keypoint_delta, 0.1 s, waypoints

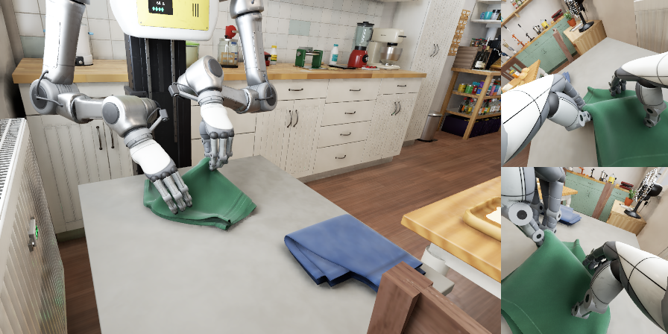R -156 378 638, 28 94 17, 55 -1 -83, 85, tips 10 0 133, 25 102 135, 7 102 135, -11 103 131. L -78 309 687, -5 100 -4, -50 1 87, 0, tips 18 -47 132, 18 -63 136, 6 -57 134, -11 -53 132. Base. Camera 414, 3 41 91, 100 -7 0

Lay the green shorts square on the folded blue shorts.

R499505499504496508507498499t500500500i500500500m500500500r500500500 L498495497501501502501501502t503475488i504523490m500507497r500500500 B501500500
